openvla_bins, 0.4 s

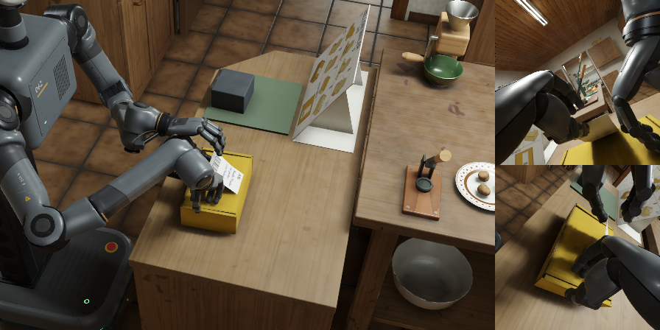R -121 98 1694, -10 77 63, 35 -56 75, 29, tips 17 24 124, 26 69 125, 6 69 125, -15 71 121. L -91 -31 1714, 65 69 32, -73 44 53, 25, tips 16 -25 124, 25 -66 124, 6 -66 125, -14 -66 121. Base. Camera 2179, 4 -70 -72

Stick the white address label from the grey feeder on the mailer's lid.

128 128 128 128 128 128 92 128 128 128 128 129 127 128 129 127 128 128 128 118 144 146 138 93 162 68 129 129 128 128 128 128 128 128 128 128 128 128 128 128 128
